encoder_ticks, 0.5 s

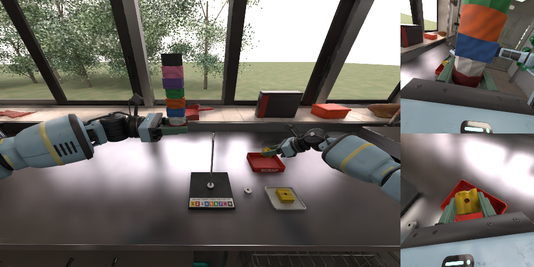R joints 99 45 -84 52 -57 50 -54, 713 -345 90, 52 54 -66, 71 -70 -1, 47. L joints 115 44 -96 92 6 39 -93, 548 51 321, 6 -100 0, -100 -6 0, 51. Torso joints 460. Base. Camera 171 0 512, 86 0 -50, 0 -100 0
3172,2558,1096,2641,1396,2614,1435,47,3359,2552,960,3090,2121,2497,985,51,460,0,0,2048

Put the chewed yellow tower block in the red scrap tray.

3154,2551,1102,2631,1400,2605,1418,30,3359,2552,960,3090,2121,2497,985,42,460,0,0,2048
